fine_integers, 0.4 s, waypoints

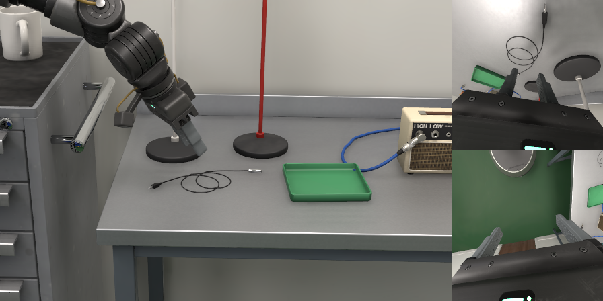R 451 72 468, 0 0 -100, 0 100 0, 110. L 334 574 73, 43 25 -86, -51 86 0, 40. Camera 402 -658 579, -1 92 -39, 100 1 1
45070,7244,46832,-18,31414,-4,11000,33358,57361,7312,-6913,25346,1839,3983

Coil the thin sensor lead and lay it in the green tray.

45058,7260,46828,-15,31419,-5,11000,34884,59466,3615,-6985,25185,1944,3983
